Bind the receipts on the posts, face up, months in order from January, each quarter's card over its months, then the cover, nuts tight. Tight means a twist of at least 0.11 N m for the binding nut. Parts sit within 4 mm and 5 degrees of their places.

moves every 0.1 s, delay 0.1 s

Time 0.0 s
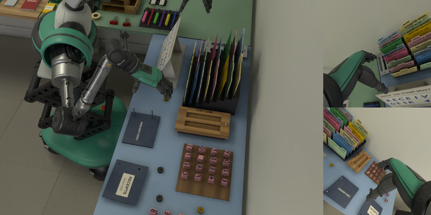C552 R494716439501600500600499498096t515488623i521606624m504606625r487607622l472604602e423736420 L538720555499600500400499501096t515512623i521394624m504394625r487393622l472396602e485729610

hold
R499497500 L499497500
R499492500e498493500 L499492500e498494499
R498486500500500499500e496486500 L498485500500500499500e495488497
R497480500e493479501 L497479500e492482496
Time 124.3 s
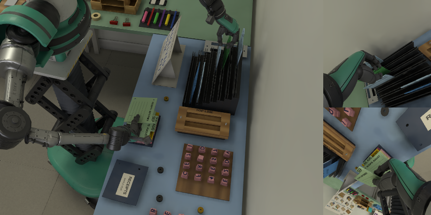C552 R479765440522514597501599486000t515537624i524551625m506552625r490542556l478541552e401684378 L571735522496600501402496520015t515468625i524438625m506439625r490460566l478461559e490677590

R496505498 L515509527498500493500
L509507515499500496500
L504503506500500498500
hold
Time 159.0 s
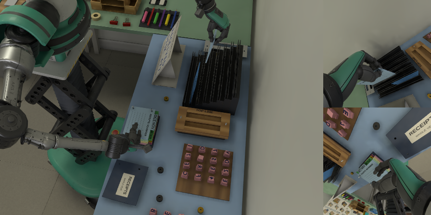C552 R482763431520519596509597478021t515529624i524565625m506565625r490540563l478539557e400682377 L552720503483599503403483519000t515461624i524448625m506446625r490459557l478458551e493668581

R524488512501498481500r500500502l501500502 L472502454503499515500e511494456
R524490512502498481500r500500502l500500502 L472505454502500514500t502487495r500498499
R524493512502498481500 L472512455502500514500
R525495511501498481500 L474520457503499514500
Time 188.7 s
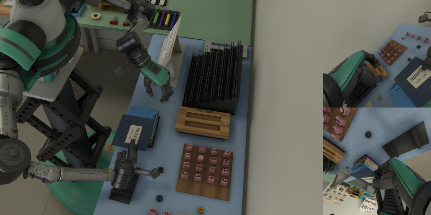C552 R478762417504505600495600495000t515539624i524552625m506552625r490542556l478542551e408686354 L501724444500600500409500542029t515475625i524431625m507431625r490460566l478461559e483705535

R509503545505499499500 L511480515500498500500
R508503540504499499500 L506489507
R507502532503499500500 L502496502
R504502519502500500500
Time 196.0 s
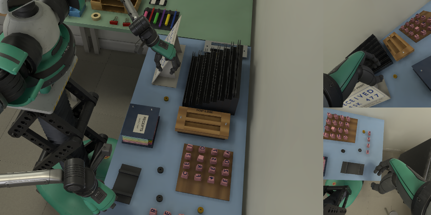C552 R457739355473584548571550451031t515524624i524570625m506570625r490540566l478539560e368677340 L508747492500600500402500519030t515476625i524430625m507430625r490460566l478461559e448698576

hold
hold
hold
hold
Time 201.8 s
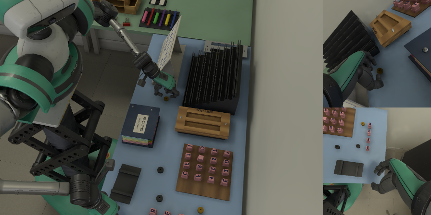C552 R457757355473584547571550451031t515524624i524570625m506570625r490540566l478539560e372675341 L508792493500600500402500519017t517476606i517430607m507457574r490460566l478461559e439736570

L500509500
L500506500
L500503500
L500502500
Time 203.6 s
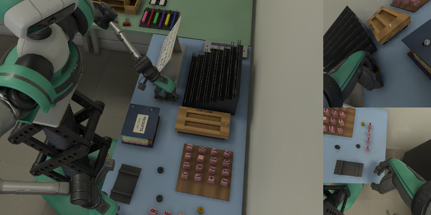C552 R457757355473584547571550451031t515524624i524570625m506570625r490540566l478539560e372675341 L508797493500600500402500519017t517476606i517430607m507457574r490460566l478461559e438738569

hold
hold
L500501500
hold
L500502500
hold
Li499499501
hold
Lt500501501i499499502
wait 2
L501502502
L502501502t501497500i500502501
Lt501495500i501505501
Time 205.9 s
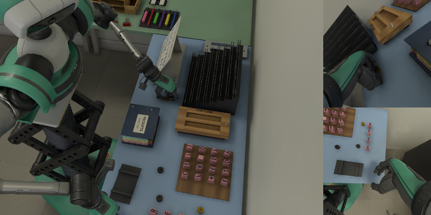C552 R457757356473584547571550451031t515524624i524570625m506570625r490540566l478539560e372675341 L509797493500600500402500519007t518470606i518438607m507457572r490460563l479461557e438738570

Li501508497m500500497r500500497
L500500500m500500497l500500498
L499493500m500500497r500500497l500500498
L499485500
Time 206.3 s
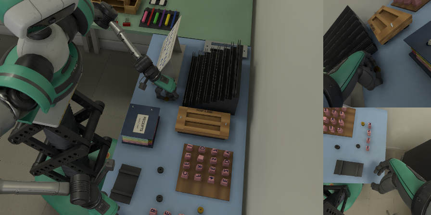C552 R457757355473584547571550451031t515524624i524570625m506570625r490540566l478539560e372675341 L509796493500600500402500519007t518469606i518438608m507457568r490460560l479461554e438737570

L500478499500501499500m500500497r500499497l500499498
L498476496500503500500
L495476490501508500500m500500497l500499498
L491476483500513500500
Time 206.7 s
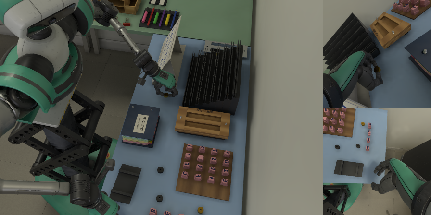C552 R457757356473584547571550451031t515524624i524570625m506570625r490540566l478539560e372675341 L508787491500600500403500524007t518469606i518438608m507457565r490459557l478460552e440735571

L488477479500517500500m500499498r500499499l500499499
L487479477500518500500
L487482476500519500500
L487485475500520501500m500499500r499498499
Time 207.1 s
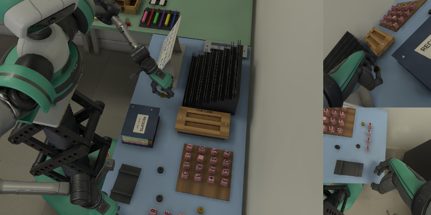C552 R457757355473584547571550451031t515524624i524570625m506570625r490540566l478539560e372675341 L503778482501600501412500547007t518469606i518438608m507456563r490458556l478459551e443733571

L486487475500520501500
L486490475500519500500
L487493476500519500500
L487495476499519500500
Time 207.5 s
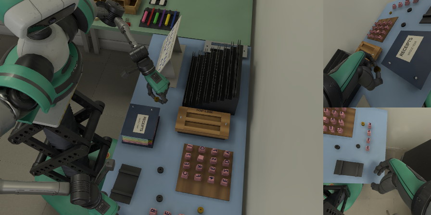C552 R457757355473584547571550451031t515524624i524570625m506570625r490540566l478539560e372675340 L497774472501600501428500570007t518469606i518438608m507455563r490457556l478458551e448734567

L489496480499516501500
L492497485500512501500
L495498491500508500500
hold
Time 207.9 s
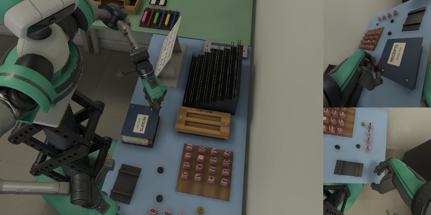C552 R457757355473584547571550451031t515524624i524570625m506570625r490540566l478539560e372675341 L493773465500600501443499582007t518469606i518438608m507455563r490457556l478458551e451736564

L499499499
hold
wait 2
L500508500
L500515500
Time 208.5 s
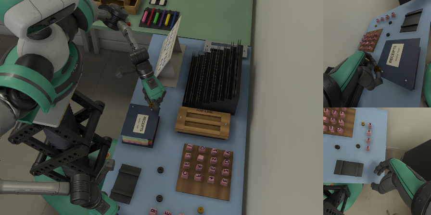C552 R457757355473584547571550451031t515524624i524570625m506570625r490540566l478539560e372675341 L493773465500600500443500582007t518469606i518438608m507455563r490457556l478458551e451736564

L499514501
L499508501
L500505500
L500505500
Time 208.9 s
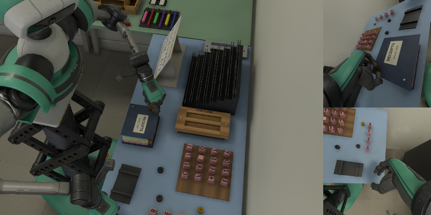C552 R457757356473584547571550451031t515524624i524570625m506570625r490540566l478539560e372675341 L493778465500600500443500582007t518469606i518438608m507455563r490457556l478458551e449737564

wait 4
L500501500
hold
hold
hold
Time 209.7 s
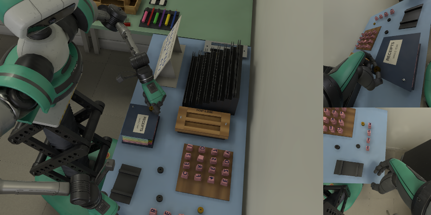C552 R457757356473584547571550451031t515524624i524570625m506570625r490540566l478539560e372675341 L493779465500600500443500582009t518470607i518437608m507455563r490457556l478458551e449737564

hold
Lt500497499i501505498
Lt500499500i500501500
Lt500501500i500499500
Lt500502500i500498500
Lt500503500i500498499
Lt500503501i500497500
L500500500t499504500i499496500m500500501
Lt499502499m500501505r500501502l500501504
Lm500502507r500502506l500501503
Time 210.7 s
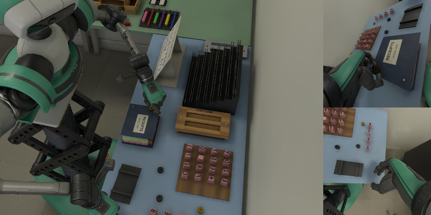C552 R457757355473584547571550451031t515524624i524570625m506570625r490540566l478539560e372675340 L493779465500600500443500582015t517475607i517433608m507455565r490457556l478459552e449737564

Lm500501507r500501504l501502506
R501500505500498499500t500505500i500495500m500495500 L500500500500499500500m500500506r500501506
R503500514501494497500 L500500499500497500500r500501505l500500503
R506500525502490495500t500505500i500494500m500495500 L500500499500487500500r500502503l500500502
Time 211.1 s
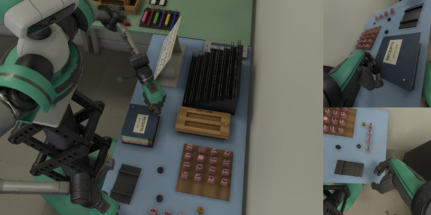C552 R458757358473584547574549453024t515527624i524566626m506566625r490540566l478539560e373676340 L493779465500600500442500581015t517475606i517432608m507456573r490459564l478461558e449737564

R508500533503486493500t500504500i500494500m500495500 L500500500500470500500r500500502
R510500538503483491500t500504500i500494500m500495500 L500500500500458500500m499500501r500500501
R510500540503482491500t500504500i500494500m500495500 L500500500500453500500l501500501
R510500540504483491500t500504500i500494500m500495500 L499500500500452499500
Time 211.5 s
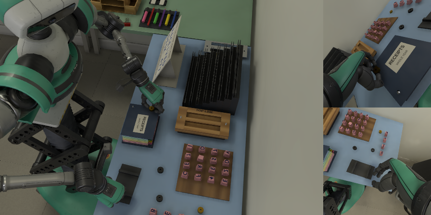C552 R462758373472586543587542473012t515532624i524559626m506560626r490540566l478539560e376679339 L493779465499600500409499542015t517475606i517432608m506456574r490460566l478461559e444747555

R510500539504483492500t500504500i500494500m500495500 L499500500500452499500
R510500539504483491500t500504500i500494500m500494500 L499499500501463499500e498521462
R510500539503483491500t500504500i500495500m500494500 L499499500501480500500
R510500540503483491500t500505500m500495500
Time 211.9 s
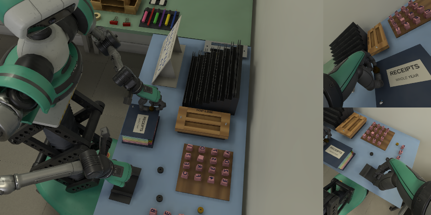C552 R466758389472587541595531498001t515537624i524552626m506553626r490540566l478539560e382685336 L493779465500600500400500493015t517475606i517432608m506456574r490460566l479461560e442756542

R510499540503483491500t500505500
R510500540504483491500t500505500
R510500540504483491500t500504499i499497499m500498499r500500499
R510500539504483491500t500506498m500496498r500500498l501501499
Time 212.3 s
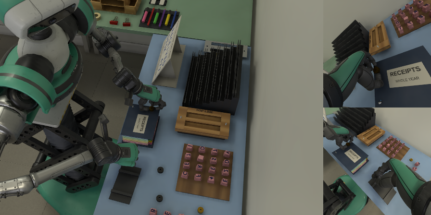C552 R470758405473589538595519523000t515541625i524551626m506551626r490540566l478539560e391695335 L493779465500600500400500492015t517475606i517432608m506456574r490460566l479461560e442756541

R510499539503483491500t500502499i499498499m500498499r500500498l501501498
R510500539503483491500
R510500540503483491500r500500499l500500499
R509509539503485493500t500503499l500500499e531527509
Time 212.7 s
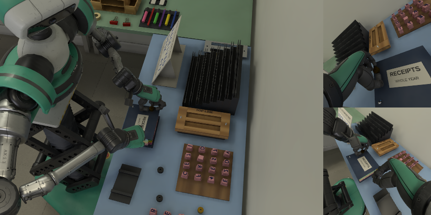C552 R475759421475590534588507547000t515541625i524550625m507550626r490540564l479540558e404707336 L493779465500600500400500492015t517475606i517432608m506456574r490460566l479461560e442756541

R508523538503489494500t500504499r500500499l500500499
R506531531502493496500r500501498l500500499
R503529521l500500499
R501519511t500503499
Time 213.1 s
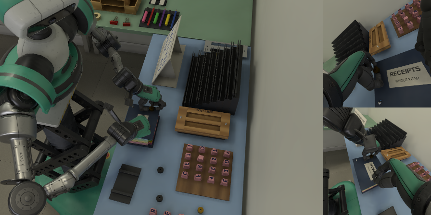C552 R478769434475591534582501557000t515541624i524551626m507550626r490541562l479540557e414717341 L493779465500600500400500492015t517475606i517432608m506456574r490460566l479461560e442756541

R500509504
R500502501
R500500500
hold
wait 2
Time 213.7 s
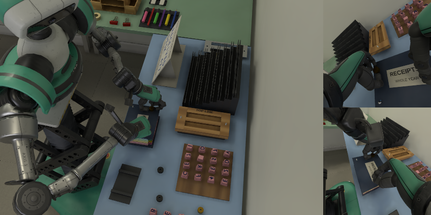C552 R478772435476591534582501557000t515541624i524551626m507550626r490541562l479540556e414719342 L493779465500600500400500492015t517475606i517432608m506456574r490460566l479461560e442756541

hold
R500501500
R500505500
R500509500
R500509500
R500508500
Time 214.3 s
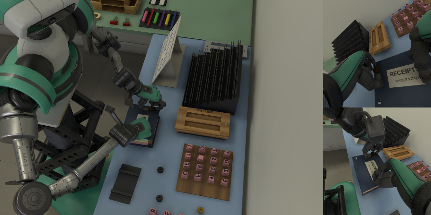C552 R478774435476591534582501557000t515541624i524551626m507550625r490541562l479540556e414720342 L493779465500600500400500492015t517475606i517432608m506456574r490460566l479461560e442756541

R499507500
R499507499l500500499
Rt500504499i499498499m500499500r500500499
hold
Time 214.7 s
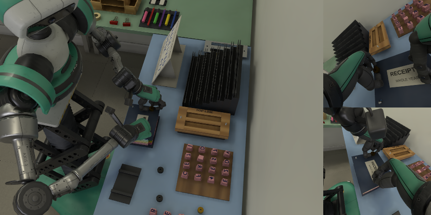C552 R478775436476591534582500557000t515541625i523550625m507549624r490541561l478540555e414720343 L493779465500600500400500492015t517475606i517432608m506456574r490460566l479461560e442756541

hold
Lt500497500i500504500
R499507499 L500500500500504500500t501495500i501505500
L501500500500525500500i501505500
L502500500501548500500t500497500i500504500
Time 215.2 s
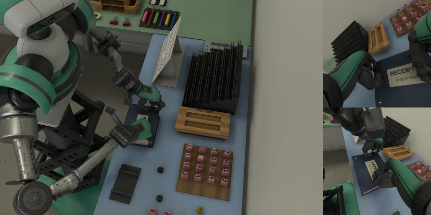C552 R478775436477591534582500557000t515541625i523550625m507549624r490541561l478540555e414721343 L493780465500600501400500505010t518471606i518436608m506457574r490460566l479461560e442754545

Rt501504498m499500501 L502499500500560500500t500501499i500501499
L501500499500562501500t500498498i501503498m500500498r500500498l500500498
L501500498499561501500t500495498i501506497m501500497r500500497
Rm500501501 L501499498499559501500i501505498r500500498l501500498
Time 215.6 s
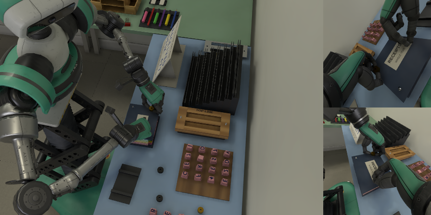C552 R478775436477591534582500557000t515541624i523550625m506548623r490541561l478540555e414721343 L493780465500600502439498579008t518470605i518438607m506456572r490460564l479461558e449739562

L502499499499557501500t500499500i500501500m500500501r500500501l501500500e527472507
L502499499499556501500t500502500i500498501r500500502l500500502
L502498498498543501500t500503500i500497500m499500502
L501499498498522501500t499504500
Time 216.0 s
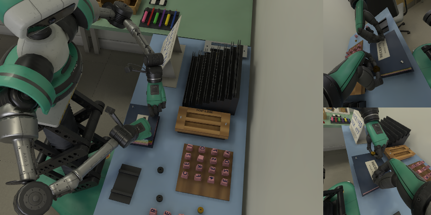C552 R478775436476591534582500557000t515541624i523550625m506548623r490541561l478540555e414721343 L493779464500600501508499600010t518472606i518436607m506457573r490460565l478461559e459732562

L500500500500492500500
L500500500500464500500i499497500e478511509
L499499501500446500500t500499501e468520508
L499500501499441500500i499498501
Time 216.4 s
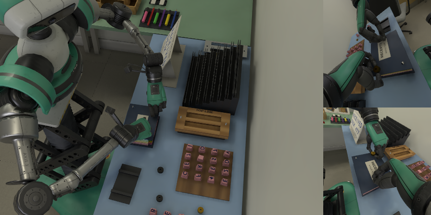C552 R478775436477591534582500557000t515541624i523550625m506548623r490541561l478540555e414721343 L493780465499600501470499595014t517474606i518433607m506457574r490460566l478461559e452736563

L500499500499440499500
L500499500500438499500
Rt500504499m500500501 L500499500500437499500t500495500i500505500
L500500500500436499500m501500501
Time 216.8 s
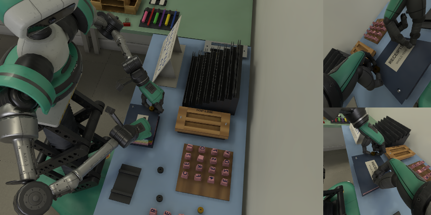C552 R478775436476591534582500557000t515541624i523550625m506549623r490541561l478540555e414721343 L493779465499600500408499539012t517472607i517434608m506457574r490460566l478461559e443749554

L499500500501447499500i501505500
L499499499501471499500t501499499i500501499
L501500499502502500500t501496498i501503498m500500497r500499498l501500498
L502500499502533500500t501495497i501505497r500500497
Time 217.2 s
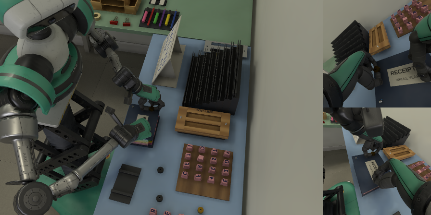C552 R478775436477591534582500557000t515541624i523550625m506549623r490541561l478540555e414721343 L492779465500600500400500498008t517470606i518437607m507457574r490460565l479461559e440756542

L502500499501554500500t500496498i501504498m500500497r500500497l501500497e513469550
L502500498500562500500t500496498m500500497r500500497
L501500498500563501500t500495498i501504498m500500497r500500497l501500498
L501499498500561501500t500495498m500500497r500500497l500500498
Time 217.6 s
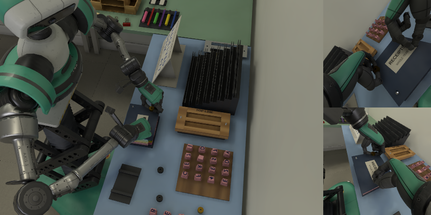C552 R478775436477591534582500557000t515541624i523550625m506548623r490541561l478540555e414721343 L493780465500600502429499571007t518469606i518438607m507457569r490460561l479461556e446743560

L502499498499560501500t500497499i500503499m500500499r500500499
R498507497 L502500498499560501500t500500499i500501500m500500501r500500501l500500501
L502499498499553501500t500501500i500499500m500500502
L501499498499532501500t500502500i500499500
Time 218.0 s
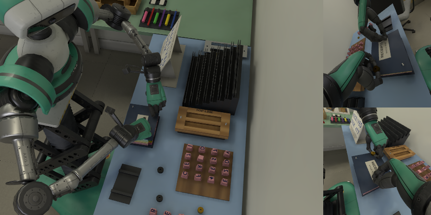C552 R478775436477591534582500557000t515541624i523550625m506549623r490541561l478540555e414721343 L493779465501600501503499600008t518470606i518437607m507457569r490460561l479461556e457734561

Rm500500502 L501499499499505501500t499503501i500498500
L500500500500474501500t499503500i500498500
L499500500500452500500e472514509
L498500500499443500500m500500502r500500502l500500502
